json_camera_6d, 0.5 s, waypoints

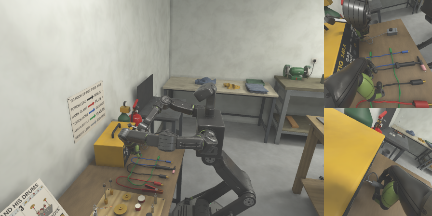R -176 266 1715, -24 88 40, 17 -37 91, 2, tips 18 34 106, 18 57 107, 7 45 63, -10 44 56, -22 42 51. L -138 317 1410, 36 92 14, 5 13 -99, 15, tips 17 -26 106, 17 -68 108, 6 -43 74, -10 -40 66, -21 -39 60. Base. Camera 947, 1 -92 -38
{"right": {"position": [-0.176, 0.266, 1.715], "rotation": [-0.956, -0.288, 0.061, 0.170, -0.370, 0.913], "gripper": 0.002, "thumb": [0.018, 0.034, 0.106], "index": [0.018, 0.057, 0.107], "middle": [0.007, 0.045, 0.063], "ring": [-0.010, 0.044, 0.056], "little": [-0.022, 0.042, 0.051]}, "left": {"position": [-0.138, 0.317, 1.410], "rotation": [0.933, -0.361, 0.002, 0.052, 0.129, -0.990], "gripper": 0.015, "thumb": [0.017, -0.026, 0.106], "index": [0.017, -0.068, 0.108], "middle": [0.006, -0.043, 0.074], "ring": [-0.010, -0.040, 0.066], "little": [-0.021, -0.039, 0.060]}, "base": [0.000, 0.000, 0.000]}

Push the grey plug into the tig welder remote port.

{"right": {"position": [-0.182, 0.266, 1.715], "rotation": [-0.955, -0.289, 0.060, 0.170, -0.370, 0.914], "gripper": 0.000, "thumb": [0.019, 0.042, 0.102], "index": [0.021, 0.047, 0.101], "middle": [0.007, 0.045, 0.063], "ring": [-0.010, 0.044, 0.055], "little": [-0.022, 0.042, 0.051]}, "left": {"position": [-0.138, 0.317, 1.410], "rotation": [0.933, -0.361, 0.002, 0.052, 0.129, -0.990], "gripper": 0.015, "thumb": [0.017, -0.026, 0.106], "index": [0.017, -0.069, 0.108], "middle": [0.006, -0.044, 0.075], "ring": [-0.010, -0.040, 0.066], "little": [-0.021, -0.039, 0.060]}, "base": [0.000, 0.000, 0.000]}
